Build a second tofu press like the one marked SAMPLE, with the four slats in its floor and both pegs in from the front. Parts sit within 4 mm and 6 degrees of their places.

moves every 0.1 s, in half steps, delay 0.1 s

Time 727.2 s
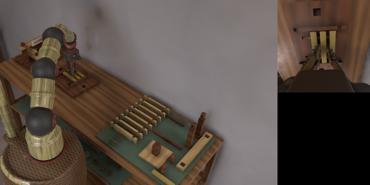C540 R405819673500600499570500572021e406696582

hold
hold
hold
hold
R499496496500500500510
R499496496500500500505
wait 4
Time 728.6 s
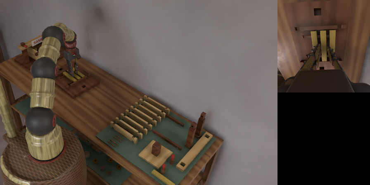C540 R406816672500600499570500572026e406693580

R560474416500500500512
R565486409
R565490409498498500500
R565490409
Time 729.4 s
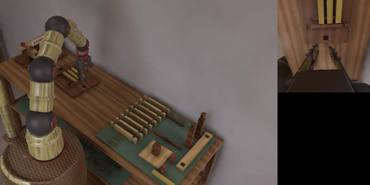C540 R431808637500600500569500572038e419668559

R565492409
R565490409
R565490409
R565490409498498500500
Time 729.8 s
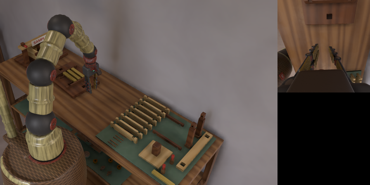C540 R445807618500600501568499573038e425661548

R567492407
R567492407
R565490409
R565490409
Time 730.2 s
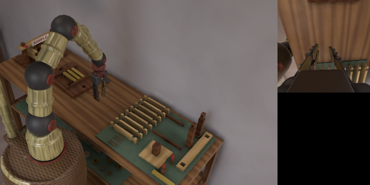C540 R459805598499600501568500574038e431656536

R567492409498498498500
R567492409
R567490407
R567490407
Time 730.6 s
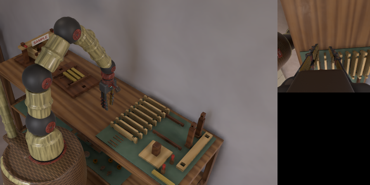C540 R473804579499600500567500574038e437652526

R567492407
R567492409
R567492409498498498500
R567490409
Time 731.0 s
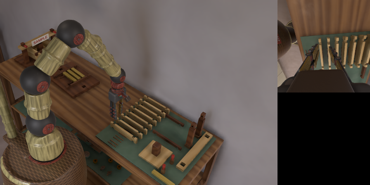C540 R487803559499600500567500574038e442650516

R567490409
R567492409
R567492409498498498500
R567490409
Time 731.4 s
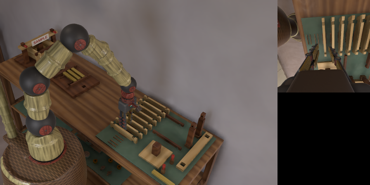C540 R501802540499600501566500575038e447649507

R567490407
R567492407
R567492409
R565490409498498498500
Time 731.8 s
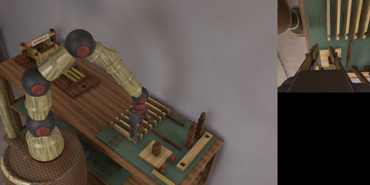C540 R515800520499600501565500576038e453650498

R565490409
R565490409
R567490411
R567490411
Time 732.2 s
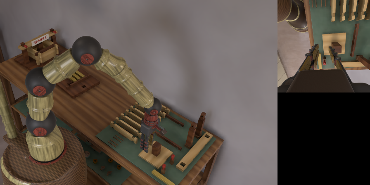C540 R529799501499600501565500576038e461652490

R565492409498498498500
R565494409
R556516420
R544550438
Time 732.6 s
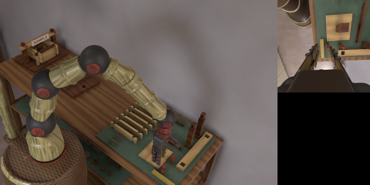C540 R544798481499600501564500577038e469656482

R527572462
R514568482
R503548496
R498524500
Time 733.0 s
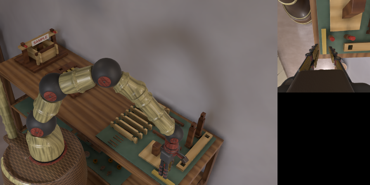C540 R551811472499600500564500577038e479666477

R496508501
hold
hold
R500498500
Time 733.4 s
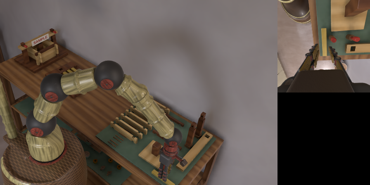C540 R550815472500600500564500577038e481668477

hold
hold
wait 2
R496496501
R494496503
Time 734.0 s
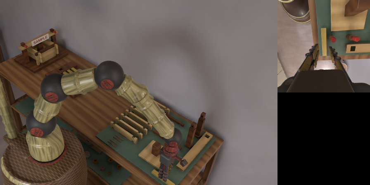C540 R551815472500600500564500577038e481668477

R494496503
hold
hold
R496520502
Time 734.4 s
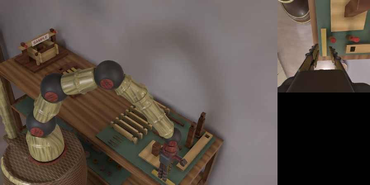C540 R550815472500600500564500577038e481668477

R497540506
R495544507502500500500
R498532502
R496516501
